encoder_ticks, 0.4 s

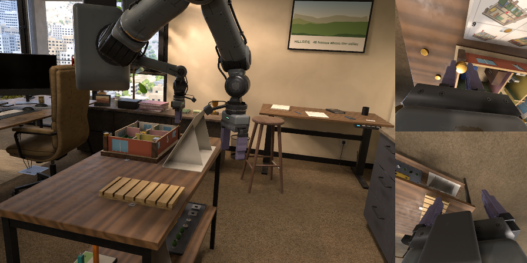R joints -33 127 9 125 -49 9 143, 366 -388 244, 0 0 -100, 0 -100 0, 94. L joints 68 65 -82 78 -77 -6 -114, 474 500 138, 0 0 -100, -58 -81 0, 26. Torso joints 530. Base. Camera -89 -1214 544, 36 90 -25, 93 -36 5
1668,3491,2151,3474,1490,2149,3672,94,2824,2786,1118,2932,1173,1974,748,26,530,0,0,2048

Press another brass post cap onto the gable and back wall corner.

1668,3491,2151,3474,1490,2149,3672,94,2825,2785,1111,2930,1182,1976,747,0,530,0,0,2048
